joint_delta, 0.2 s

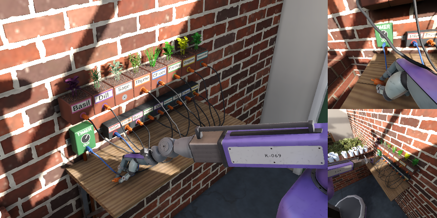R joints -17 70 85 40 -23 11, 686 286 34, 8 69 -72, 99 -15 -3, 0, tips 15 38 122, 16 63 122, 7 33 74, -8 30 67, -18 31 60. Torso joints 709. Base. Camera -27 817 878, 58 -62 -53, -73 -68 0

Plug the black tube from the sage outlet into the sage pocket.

R513537477409466576500t502509497i501493499m500500498r500500497l501500499 B500500500
